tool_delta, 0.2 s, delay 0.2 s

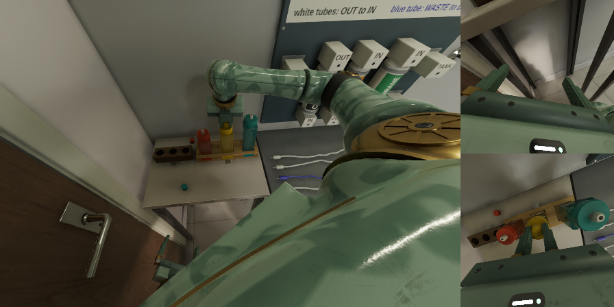R -16 428 447, 0 97 24, 100 0 0, 21. L -177 701 92, 5 39 92, 86 46 -24, 110. Base. Head -39 54. Camera 1427, 0 81 59, 100 0 0

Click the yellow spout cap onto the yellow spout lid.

R499502497499497500490 L500500501 B500500500
